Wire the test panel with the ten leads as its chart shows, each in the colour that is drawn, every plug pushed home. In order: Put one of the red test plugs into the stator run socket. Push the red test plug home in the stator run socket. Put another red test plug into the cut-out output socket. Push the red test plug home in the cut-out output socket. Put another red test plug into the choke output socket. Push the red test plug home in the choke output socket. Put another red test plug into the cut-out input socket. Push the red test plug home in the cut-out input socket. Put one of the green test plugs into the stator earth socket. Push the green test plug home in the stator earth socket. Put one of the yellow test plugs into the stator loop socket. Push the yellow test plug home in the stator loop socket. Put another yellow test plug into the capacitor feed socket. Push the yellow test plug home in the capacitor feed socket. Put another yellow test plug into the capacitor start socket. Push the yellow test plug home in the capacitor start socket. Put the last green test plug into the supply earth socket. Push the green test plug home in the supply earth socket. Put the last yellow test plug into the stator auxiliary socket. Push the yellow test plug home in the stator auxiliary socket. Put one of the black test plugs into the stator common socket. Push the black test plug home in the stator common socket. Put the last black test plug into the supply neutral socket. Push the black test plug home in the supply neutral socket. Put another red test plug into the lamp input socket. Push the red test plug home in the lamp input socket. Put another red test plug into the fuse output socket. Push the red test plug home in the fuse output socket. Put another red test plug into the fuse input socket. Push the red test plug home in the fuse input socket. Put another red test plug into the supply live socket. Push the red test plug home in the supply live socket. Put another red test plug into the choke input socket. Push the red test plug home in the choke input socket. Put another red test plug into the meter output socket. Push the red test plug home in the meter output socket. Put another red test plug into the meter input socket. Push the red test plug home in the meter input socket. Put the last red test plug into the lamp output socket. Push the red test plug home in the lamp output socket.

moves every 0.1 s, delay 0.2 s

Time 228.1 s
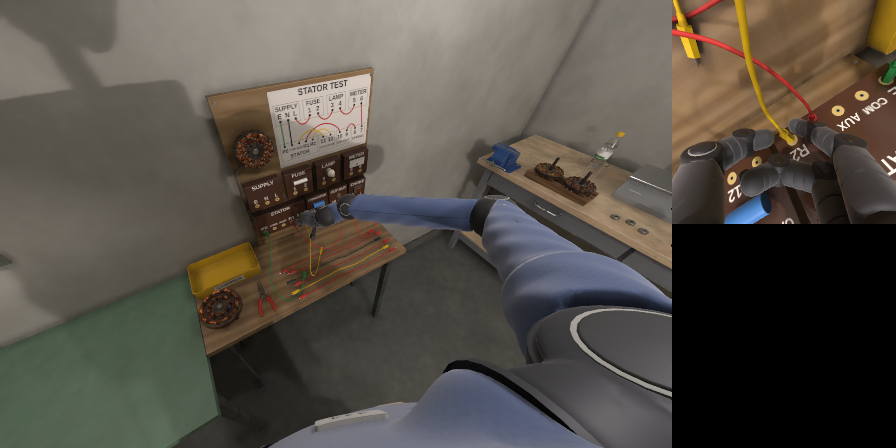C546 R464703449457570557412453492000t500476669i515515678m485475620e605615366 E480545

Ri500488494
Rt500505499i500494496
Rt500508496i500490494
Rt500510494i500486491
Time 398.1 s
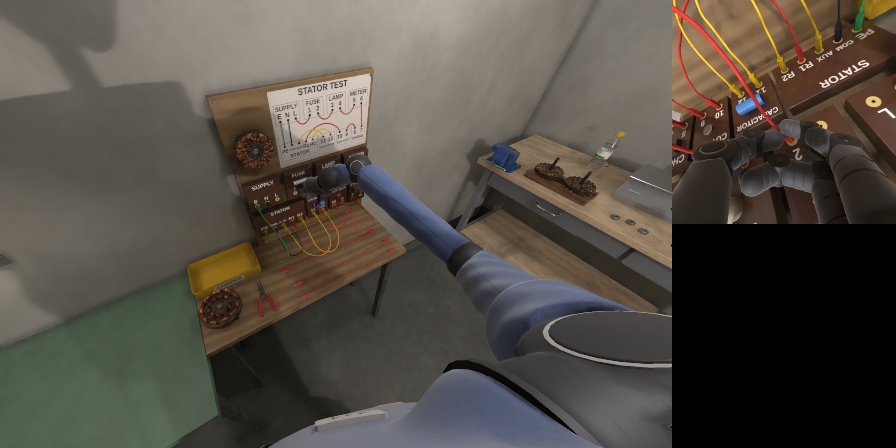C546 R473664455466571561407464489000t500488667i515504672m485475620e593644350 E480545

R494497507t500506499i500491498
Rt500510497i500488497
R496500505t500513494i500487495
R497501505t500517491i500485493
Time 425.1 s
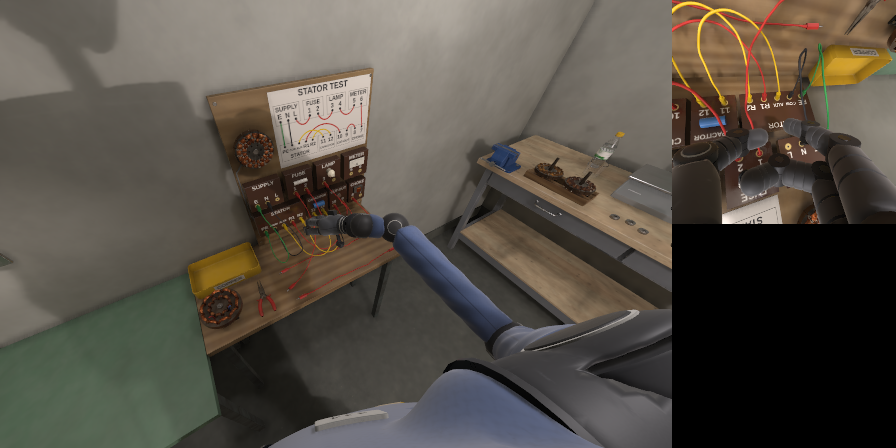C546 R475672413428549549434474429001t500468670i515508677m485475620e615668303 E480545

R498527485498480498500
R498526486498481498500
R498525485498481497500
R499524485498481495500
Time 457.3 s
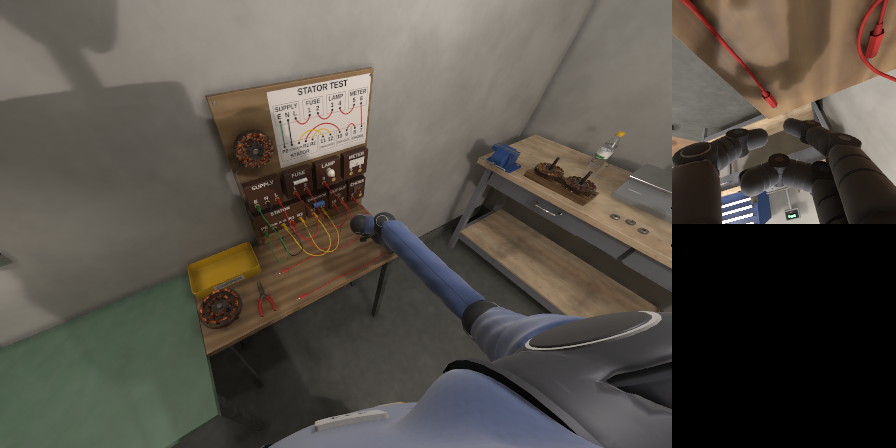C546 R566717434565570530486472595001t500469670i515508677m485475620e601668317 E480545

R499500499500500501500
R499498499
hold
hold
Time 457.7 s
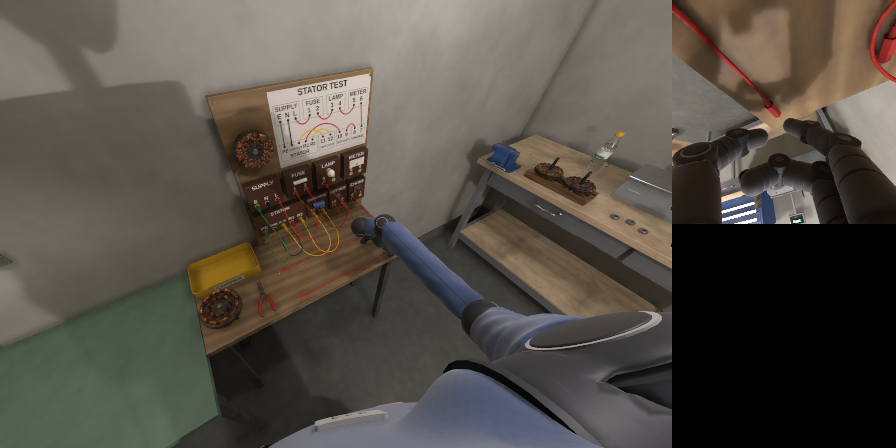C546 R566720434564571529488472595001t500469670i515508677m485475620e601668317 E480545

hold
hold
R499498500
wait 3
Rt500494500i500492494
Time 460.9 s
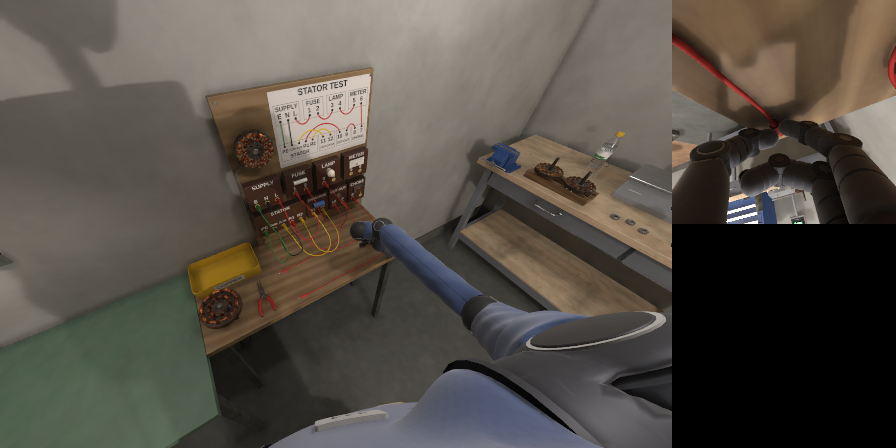C546 R566727434565570528489472595000t500483671i515504671m485475620e601666320 E480545

Rt500522490i500484493
Rt500520490i500483491
Rt500517491
hold
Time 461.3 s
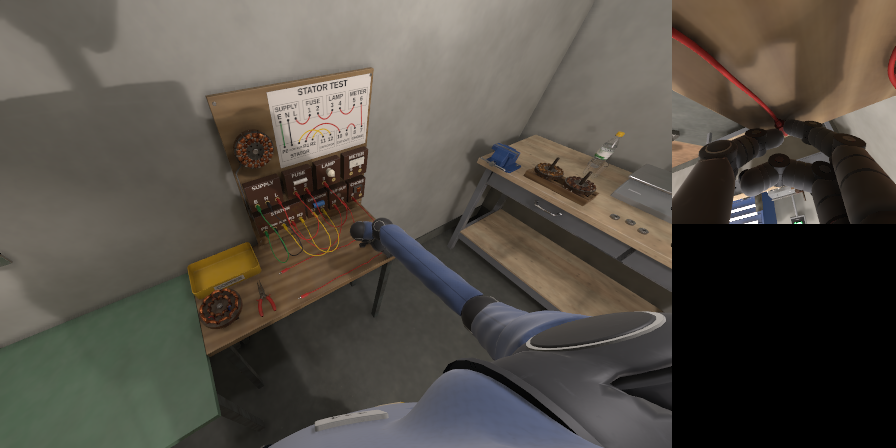C546 R566727434565570529489472595000t500489672i515509673m485475620e601666320 E480545

hold
R499497499
R499495499
R500491499
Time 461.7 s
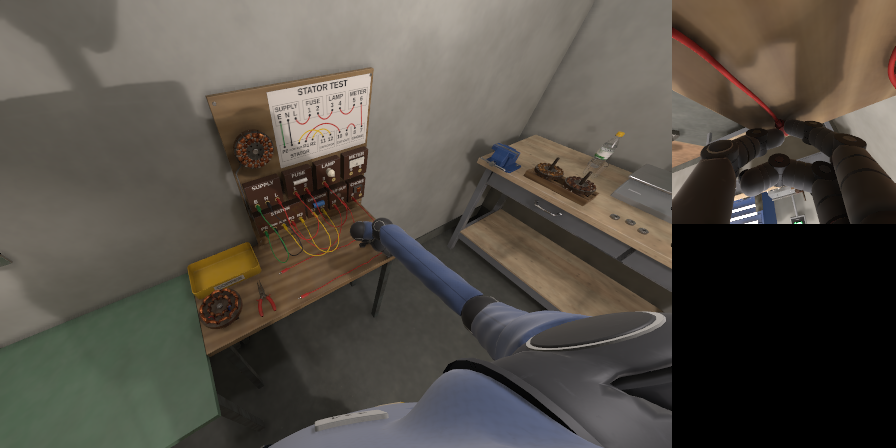C546 R566727434565570528489472595000t500489673i515509673m485475620e601666320 E480545

R501487499501499500500
R507484503502495501500
R515483507502491502500
R520481510503486503500
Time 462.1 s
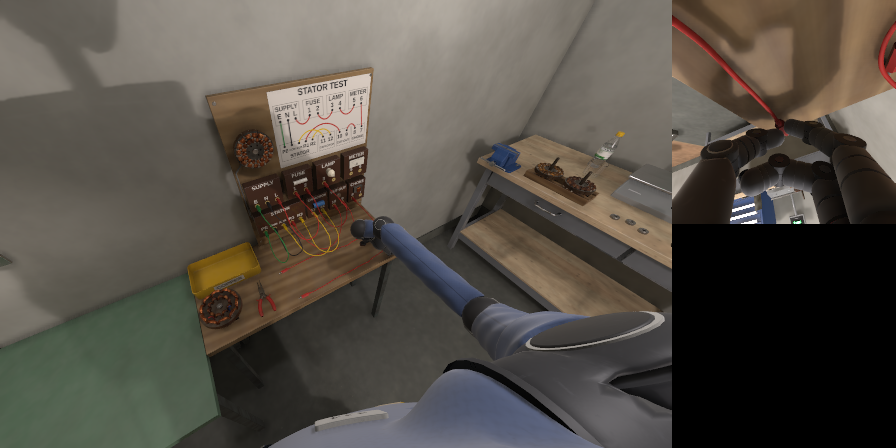C546 R567723435564570531486471595000t500489673i515509673m485475620e604665319 E480545

R520481512504483503500
R513482513504482504500
R504485514503482505500
R495488514502482505500
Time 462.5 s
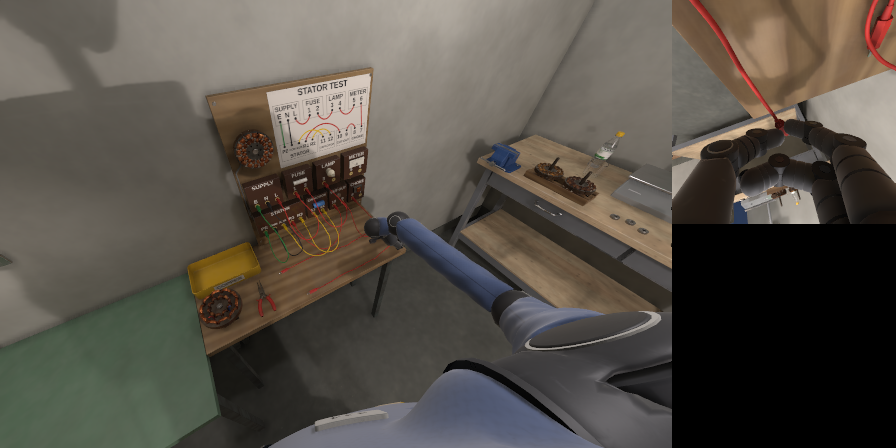C546 R574716441552570548467465588000t500489673i515509673m485475620e624652320 E480545

R490489513502481505500
R487490513502481506500
R488490513502481507500
R487490513502480507500e527456508
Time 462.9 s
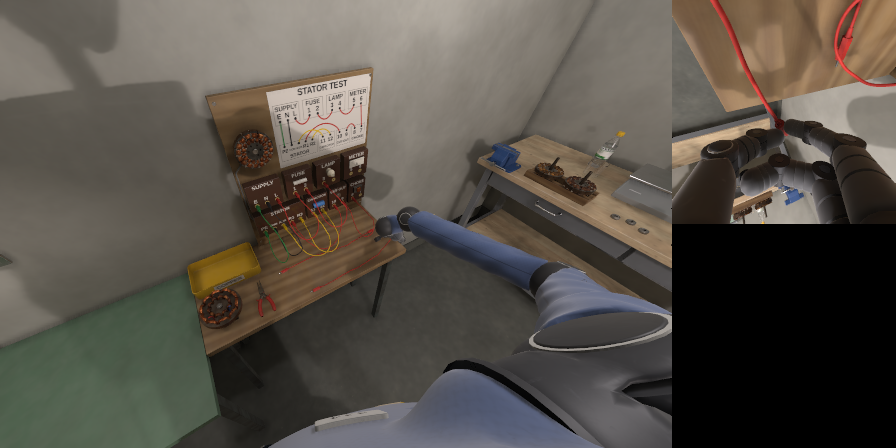C546 R570712447534571562448460575000t500489673i515509673m485475620e640630328 E480545

R487490513502480506500e523463504
R487490514502480506500
R486490514502480507500
R486489515501480507500
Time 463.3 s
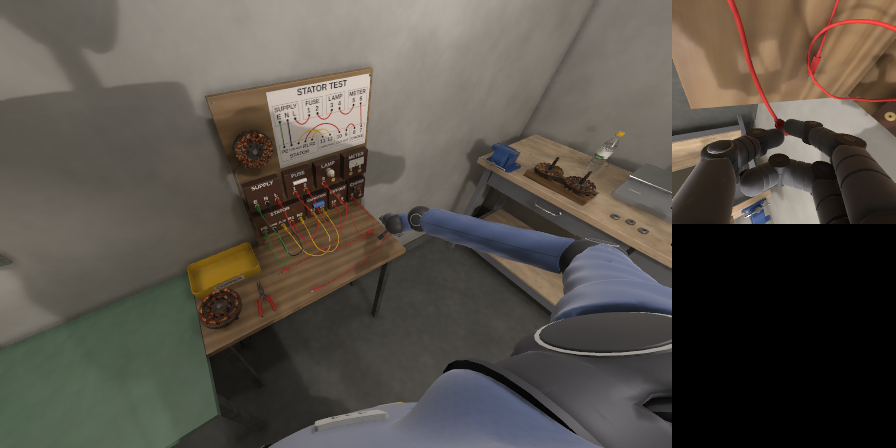C546 R565710453514571569434455560000t500489673i515509673m485475620e647618331 E480545

R486489515500481507500
R487490516500481506500
R486490516500480506500
R486490518499480507500
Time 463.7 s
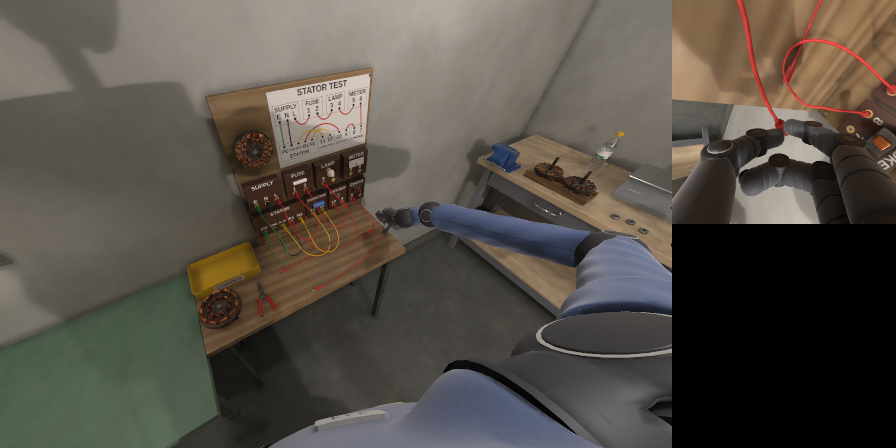C546 R558706460486571569424447538000t500489673i515509673m485475620e652610331 E480545

R485490520499481507500
R483492524499481506500
R481493527499481506500
R481494530499483505500
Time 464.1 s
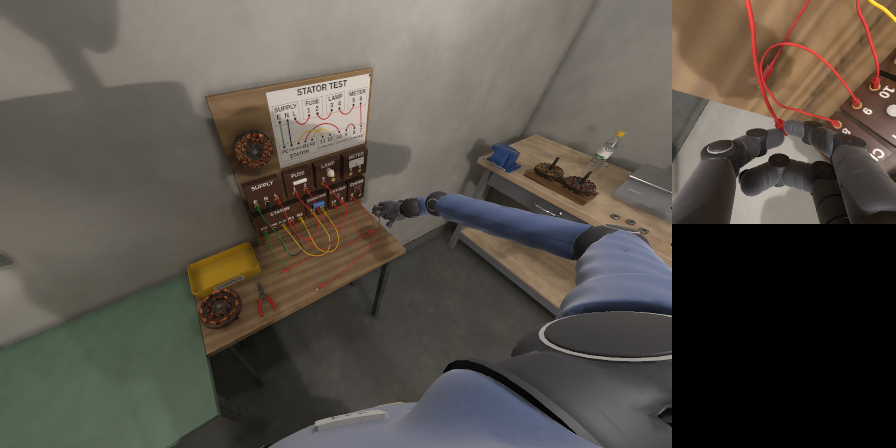C546 R551703469462569561421441517000t500489673i515509673m485475620e650609335 E480545

R482495531499485504500e469504530
R483496528498487504500
R486496524498490503500
R490496516499493502500
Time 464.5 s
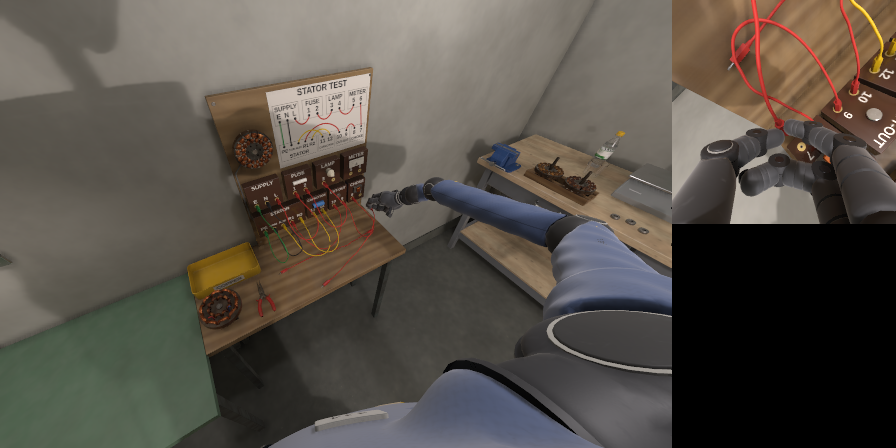C546 R543702481445567549423436501000t500489673i515509673m485475620e639610345 E480545

R493496510500496501500
R496497504500498500500
hold
hold
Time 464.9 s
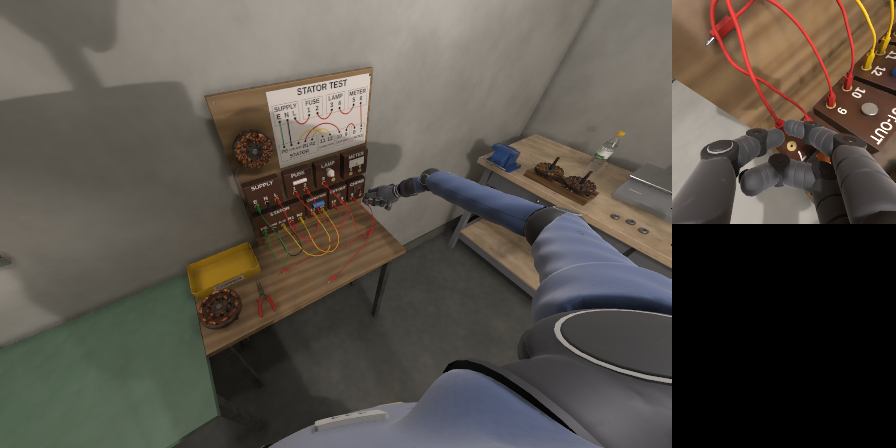C546 R540702486440567544425434496000t500489673i515509673m485475620e632611350 E480545

hold
hold
R498497507499500499500
R498496514
R496495516499500499500
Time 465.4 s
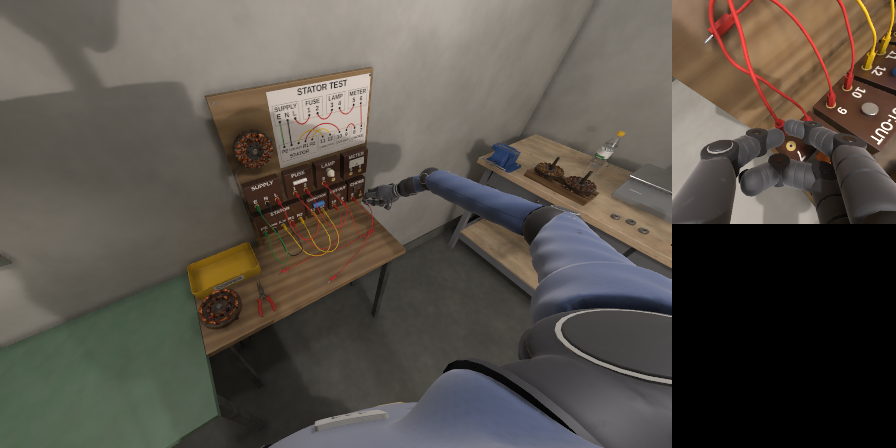C546 R540702486440567544424435496000t500489673i515509673m485475620e631611352 E480545

R497497513
R496496510
R496497507
R496497505
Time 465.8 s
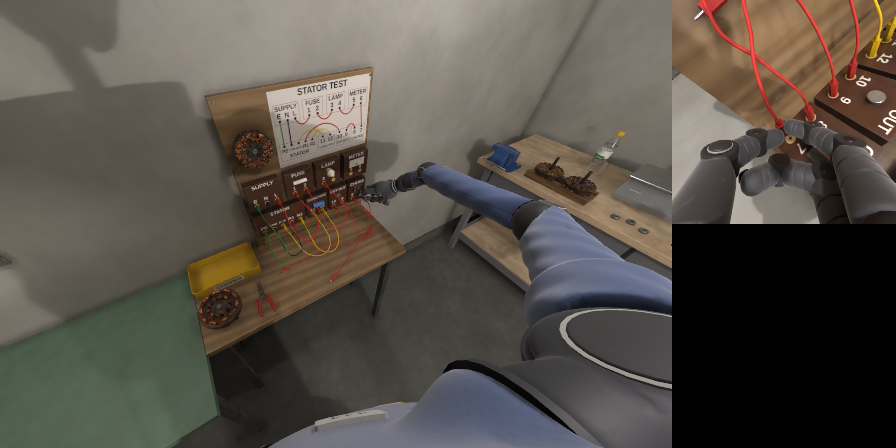C546 R539701493440568543424435497000t500489673i515509673m485475620e625610356 E480545

R496498504
R496498504
R496497504
hold
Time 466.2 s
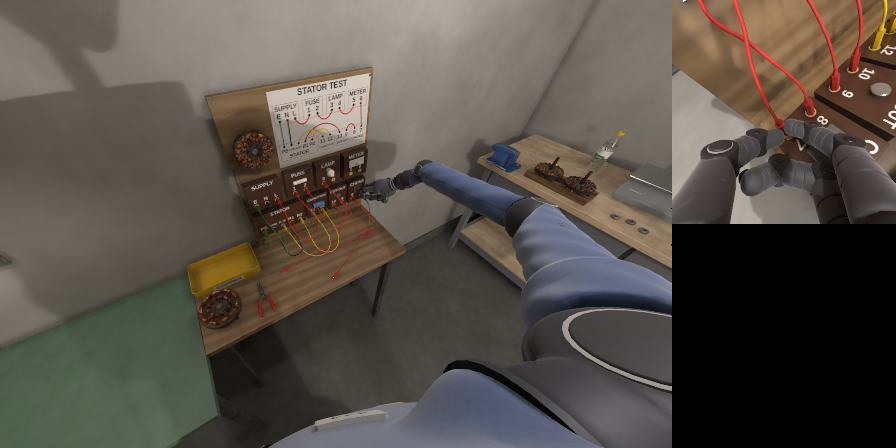C546 R538701496440568543424435497000t500489673i515509673m485475620e622610358 E480545

hold
hold
hold
hold
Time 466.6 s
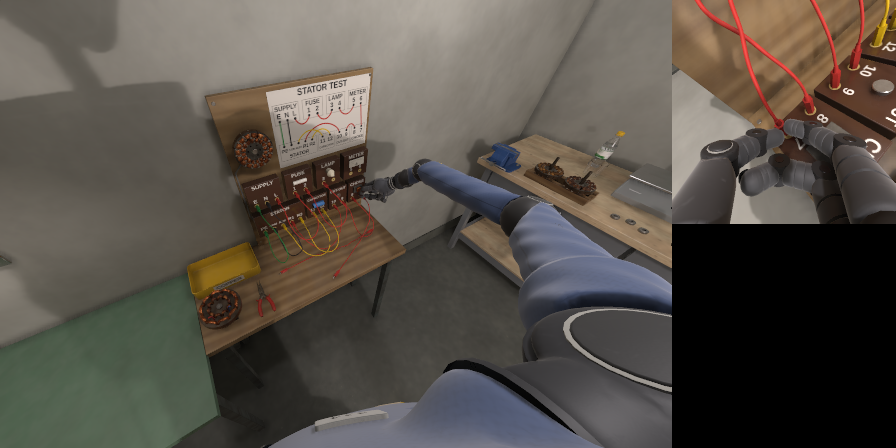C546 R537701497441568543424435497000t500489673i515509673m485475620e621610359 E480545

Rt500487500i500510503
Rt500488499i500516506
Rt500488499i500518506
Rt500488499i500517506
Rt500494499i500515505
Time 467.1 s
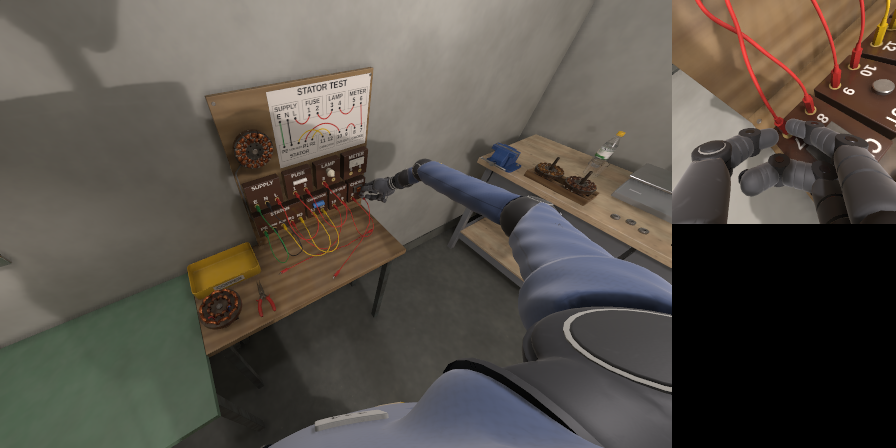C546 R537701497441568543424436497000t500479672i515513675m485475620e621610359 E480545

Ri500513504
Rt500501500i500509503
R496495500i500505501
Ri500502500
Ri500499499
Ri500499498
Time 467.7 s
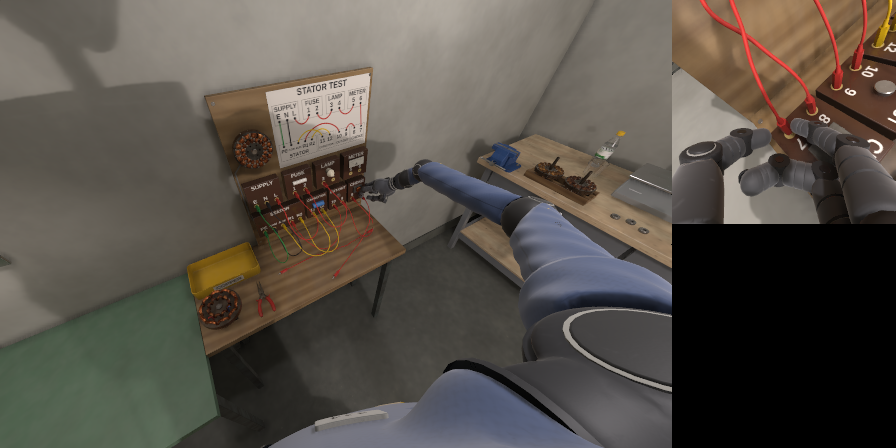C546 R537701497441568543424436496001t500473671i515517678m485475620e621610359 E480545

Ri500499498
Ri500501499
R500497497500502500500i500504501
R502497494500503501500i500507504
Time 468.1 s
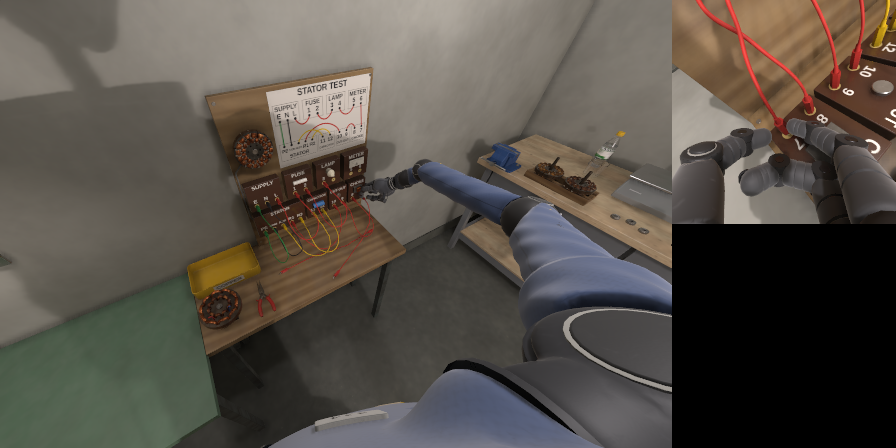C546 R537701497440568543424435496000t500473671i515512675m485475620e621610359 E480545

R503499490501504501500i500508504
R502501488502504502500i500504503
R500503490502503501500t500502499i500499500
R499505494i500496500
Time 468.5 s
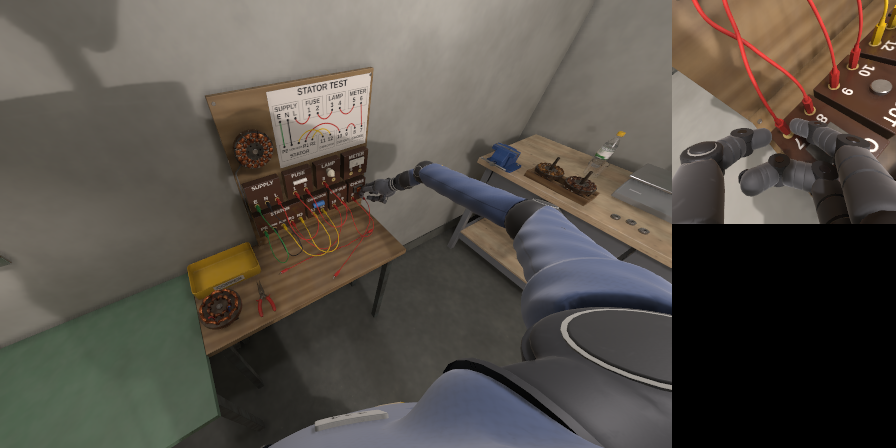C546 R538701494442567546424435499002t500473671i515518678m485475620e626612354 E480545

hold
Rt500502499
R499498498
hold
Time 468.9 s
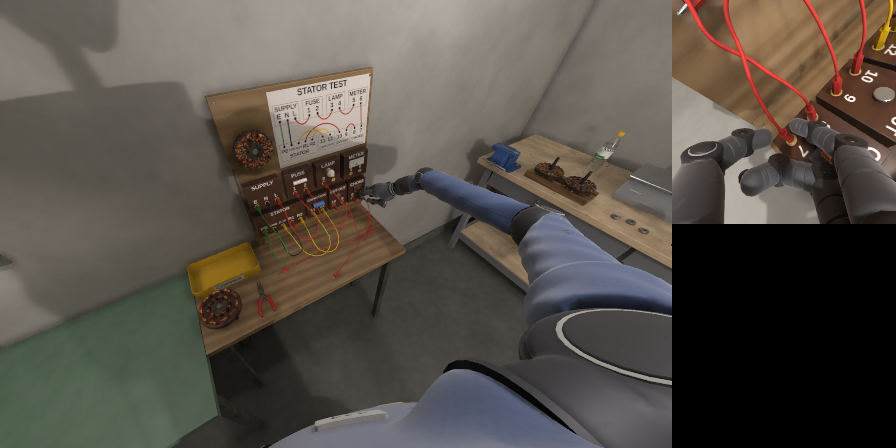C546 R538703493442566548425434500000t500475670i515516678m485475620e626614353 E480545

hold
hold
hold
Rt500512499i500489496
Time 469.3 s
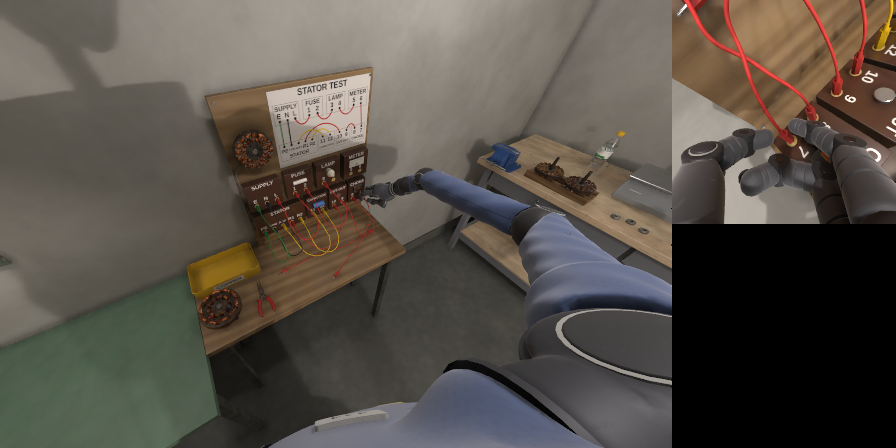C546 R538703493442566548425434500000t500476669i515515678m485475620e627614353 E480545

Rt500513498i500486493
Rt500511499i500487493
Rt500506499i500490494
Rt500509495i500488492
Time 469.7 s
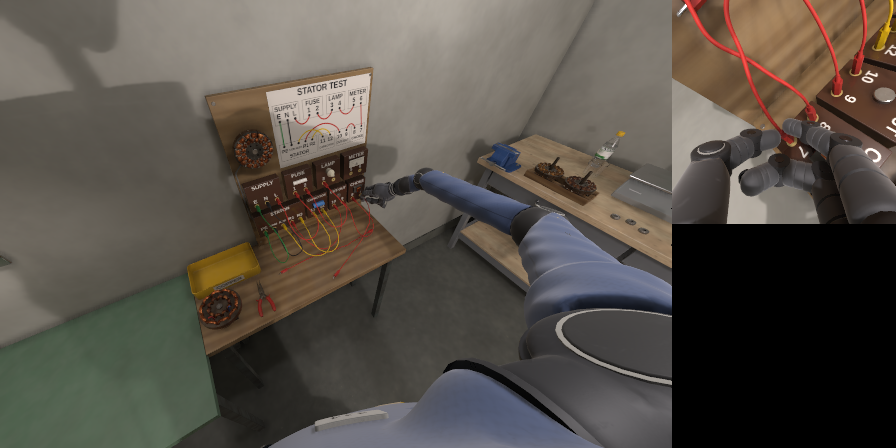C546 R538703493442566548425434500000t500486669i515506674m485475620e627614353 E480545

Rt500510494i500485491
Ri500483490
Rt500509494
Rt500510494i500483490
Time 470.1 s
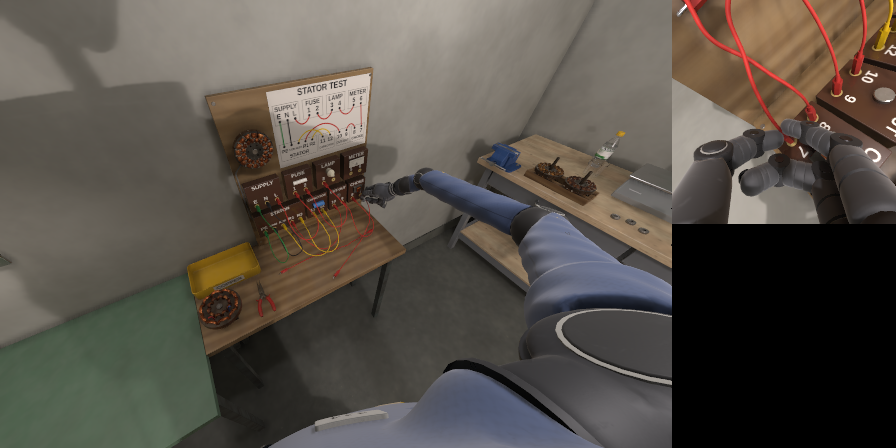C546 R538703493442566548425434500000t500488668i515505673m485475620e627614353 E480545

hold
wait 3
R500498498
hold
hold
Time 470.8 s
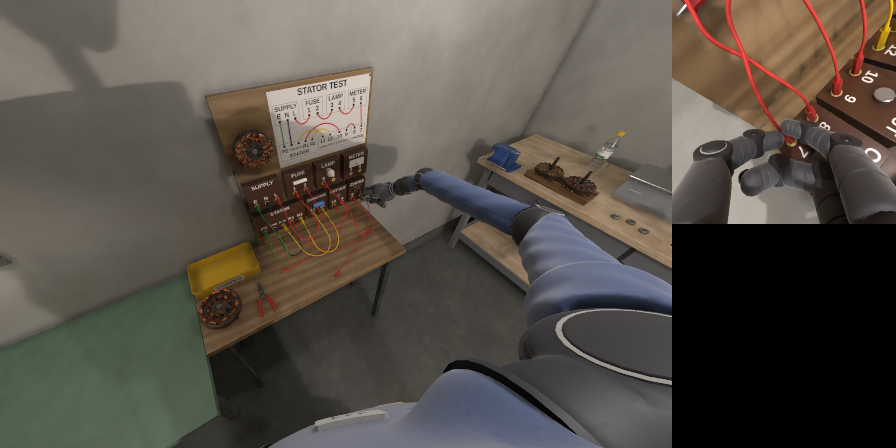C546 R538703493442566548425434500000t500488667i515505672m485475620e627614353 E480545

R499497500
R498497502
R497497504
R496497506t500501501i500494498
R496496507501501501500t500503500i500491497
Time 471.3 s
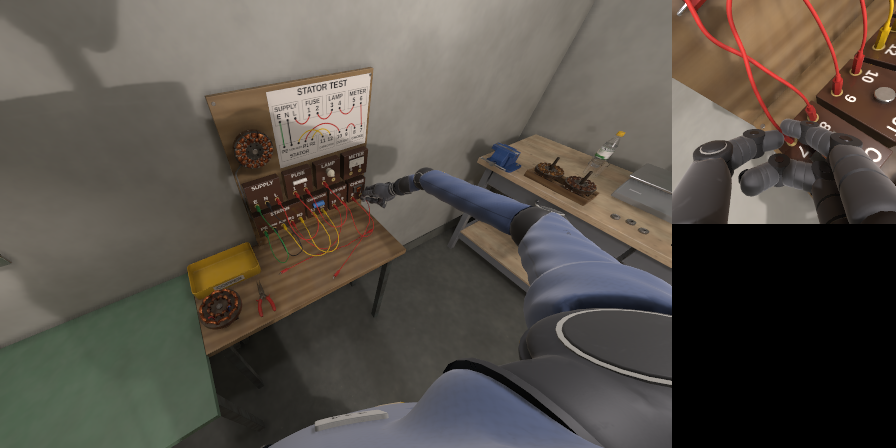C546 R537703493442566548425434500000t500488667i515504672m485475620e626614354 E480545

R496496507t500506498i500487495
R495497507t500510495i500486494
R495499506t500512493i500485492
R495499505t500513493i500484491
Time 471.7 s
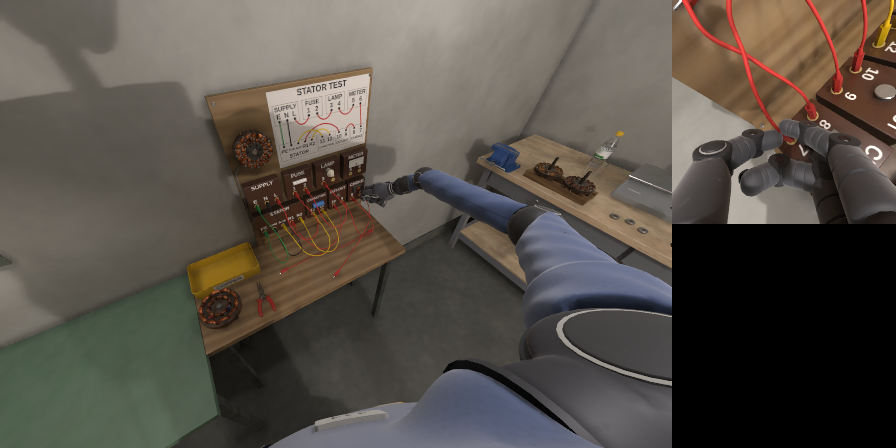C546 R537703495442566548425434500000t500487668i515502672m485475620e624614355 E480545

R496499504
R496497505
hold
R497496503
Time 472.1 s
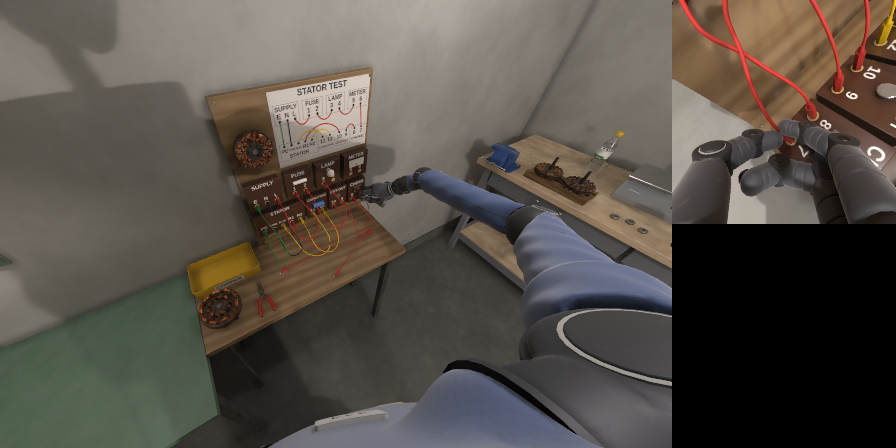C546 R536703495442566548425434500000t500487667i515502672m485475620e624614356 E480545

R498497501
R499497500
R499497499
hold
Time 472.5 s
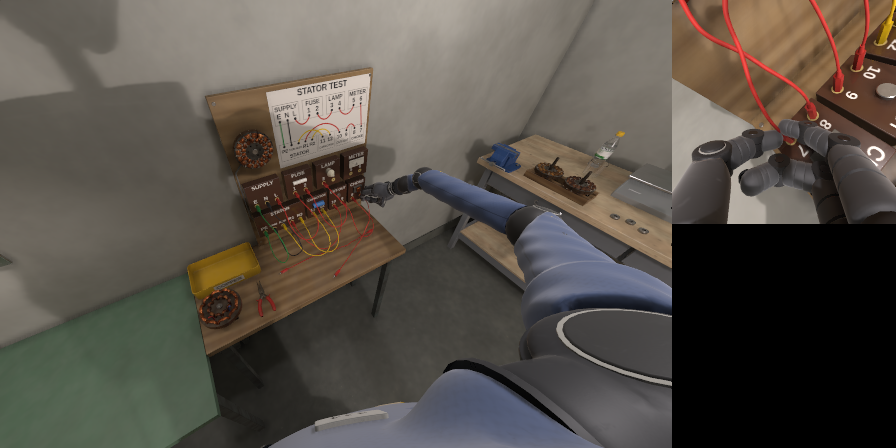C546 R537703495442566548425434500000t500487667i515502672m485475620e624614355 E480545

hold
R499497499500500500500t500489501i500505504
Rt500483503i500508505
Rt500486501i500510506
Rt500486501i500511506
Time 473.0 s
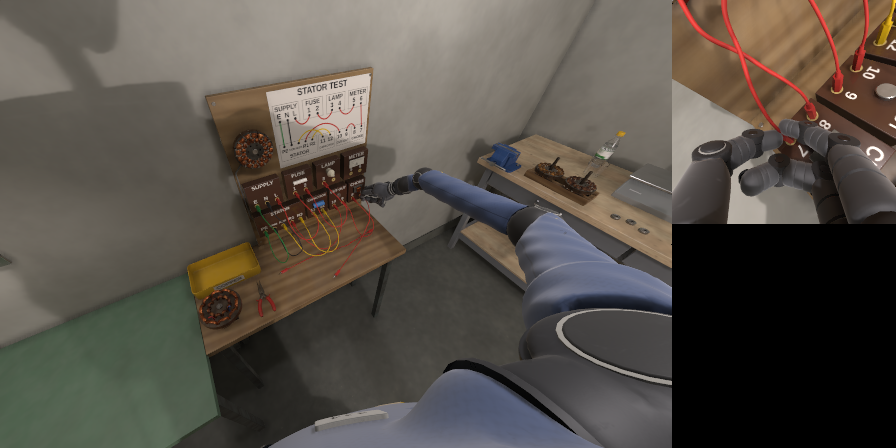C546 R537703494442565548425434500000t500486667i515503673m485475620e625614354 E480545

Rt500492501i500510505
Rt500496501i500501501
Rt500501500i500495497
Rt500502500i500493497
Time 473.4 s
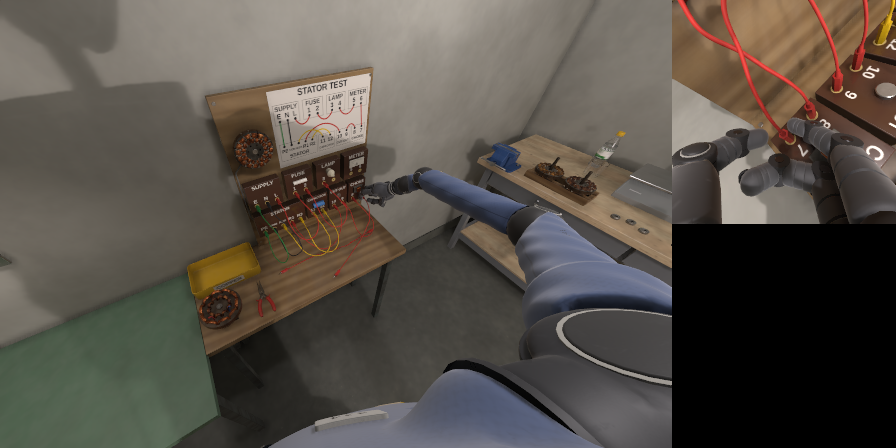C546 R537703494442565548425434500006t500467670i515516680m485475620e625614354 E480545

Ri500495498
Ri500497499
Ri500495498
Ri500494497
R501497498i500493496
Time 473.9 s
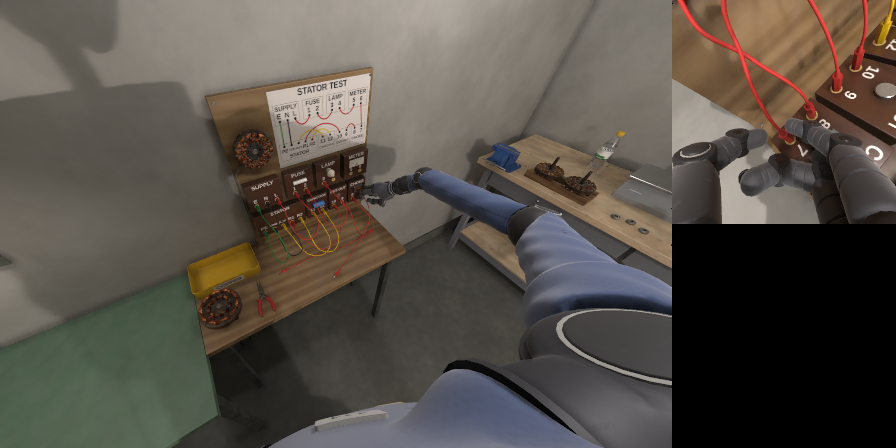C546 R537703494442565548425434500002t500468670i515510678m485475620e625614354 E480545

R506491495i500494496
R512484489501499499500
R520482478501494499500i500499500e523485491
R524486467501489498500i500503502e527482488
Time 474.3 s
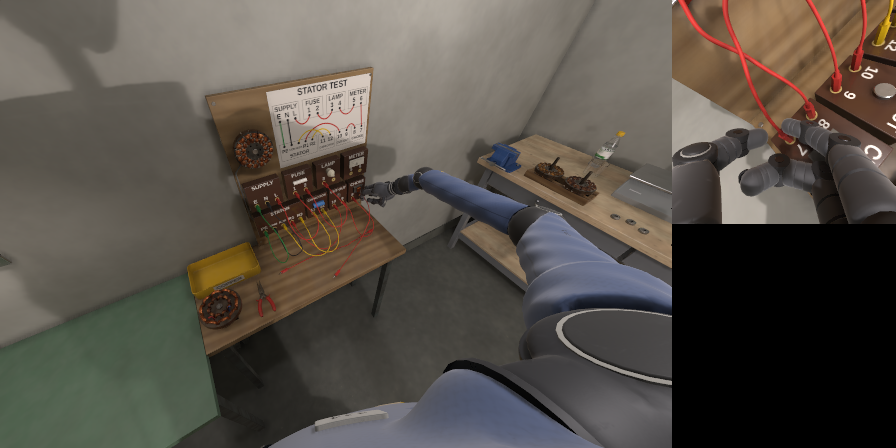C546 R538702494442566548425434500000t500468670i515505675m485475620e627614353 E480545

R526489460502485498500i500504503e528482486
R523492455503483497500i500504502e527482485
R516496456503481497500e520484489
R506498459503480497500e512487495
